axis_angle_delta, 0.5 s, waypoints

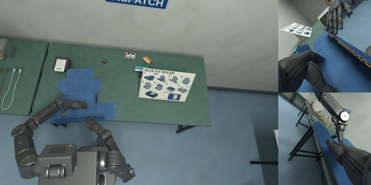R 320 -47 821, 17 18 -97, 67 70 25, 23, tips 46 87 63, 23 120 82, 4 126 89, -11 119 84, -34 105 70. L 478 66 813, 3 -2 -100, -10 99 -3, 81, tips 11 9 102, 18 -89 104, 2 -91 105, -11 -91 102, -23 -88 86. Base. Camera 80 -231 2227, 35 -13 -93, -5 -99 12

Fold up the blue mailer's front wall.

right position: -2.6 -2.6 -1.3; rotation: -0.73 0.66 -0.17 1.7; gripper: 2.3; thumb: 0.0 0.1 0.0; index: -0.1 -0.1 0.1; middle: 0.0 0.3 -0.4; ring: -0.7 0.7 -0.8; little: 0.0 0.0 0.0
left position: -0.2 0.1 -1.0; rotation: -0.93 0.24 -0.28 0.9; thumb: 0.4 -0.2 0.0; index: 0.0 0.0 0.0; middle: 0.3 0.3 0.1; ring: 0.0 -0.1 -0.1; little: -0.1 0.0 0.0
base: 0.0 0.0 0.0
